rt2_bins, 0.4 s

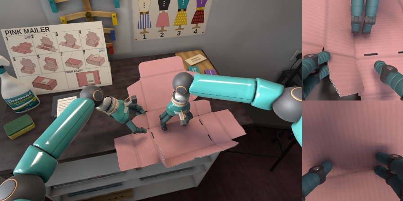R 538 -25 19, 0 1 -100, 3 100 1, 66, tips 0 -41 146, 12 43 147, -12 42 147. L 557 112 55, 0 -65 -76, -100 3 -2, 66, tips 0 42 146, 12 -42 148, -12 -41 147. Base. Camera 139 172 662, 64 -15 -75, -21 -98 1

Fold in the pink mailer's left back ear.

0 128 128 128 128 128 128 105 128 127 128 128 127 128 128 128 128 112 182 129 128 128 128 149 128 128 128 128 129 127 128 129 128 128 128 128
